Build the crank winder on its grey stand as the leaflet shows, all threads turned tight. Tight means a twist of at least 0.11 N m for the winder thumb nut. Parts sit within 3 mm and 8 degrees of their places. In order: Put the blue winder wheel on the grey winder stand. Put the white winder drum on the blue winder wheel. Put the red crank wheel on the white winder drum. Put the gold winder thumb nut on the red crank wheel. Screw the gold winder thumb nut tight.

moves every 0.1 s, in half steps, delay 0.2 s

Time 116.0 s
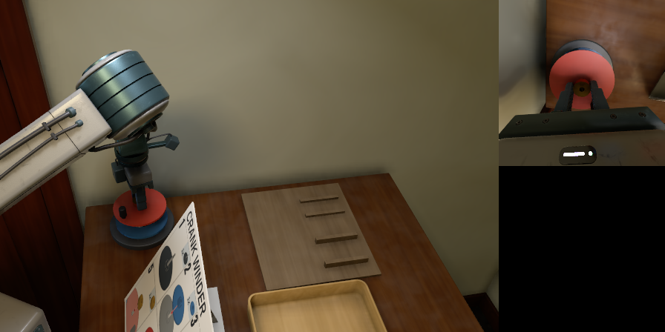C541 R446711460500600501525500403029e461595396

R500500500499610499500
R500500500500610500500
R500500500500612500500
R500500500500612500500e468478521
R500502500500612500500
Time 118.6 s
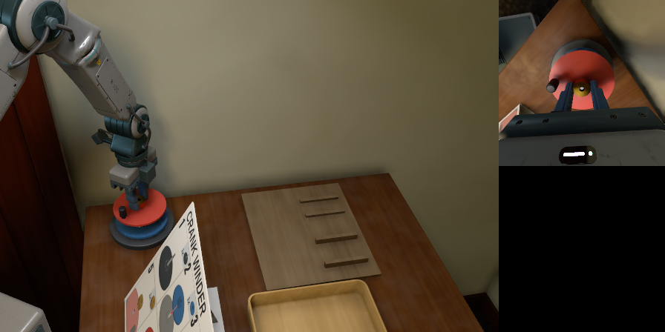C541 R445711460500600500541500591029e426579417

R503502497500390500500
R499500501500388500500
R497500500500388500500
R500500500500388500500e541512476
R500502500499390501500
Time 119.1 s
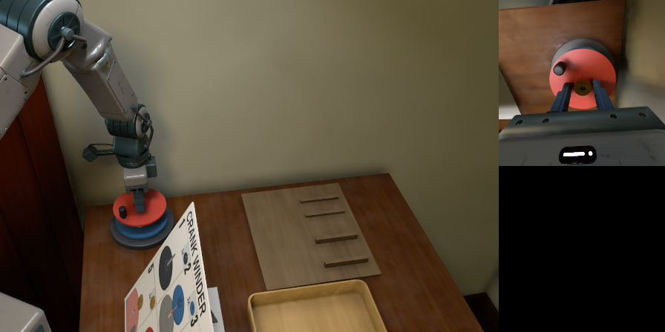C541 R446711460501600500458500591038e435580412

R500500500499390501500
R500500500500390500500
R500500500500390500500e541516476
R500500500500388500500
R500500500500388500500
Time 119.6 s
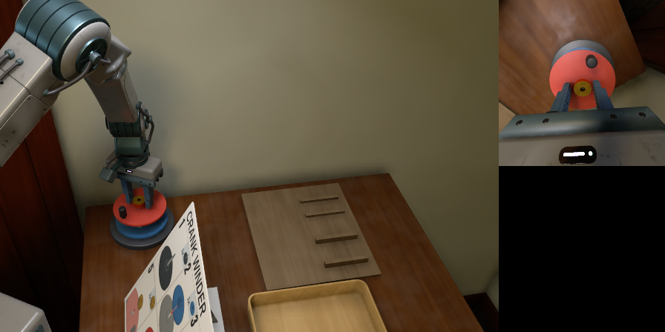C541 R446712460501600500401501511038e445584406

R499500499500390500500
R500500500500390500500e537526475
R500500500500388500500
R500500500500388500500
R499500501499390501500
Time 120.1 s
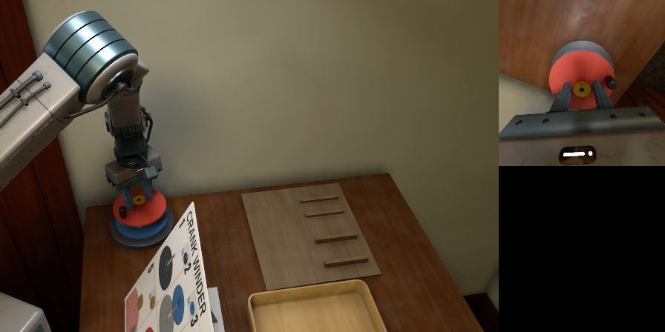C541 R446712460501600500440501420038e455590400

R500500500499390501500e531530480
R500500500500388500500
R500500500500388500500
R499500501500388500500e525528483
R500500500500404500462
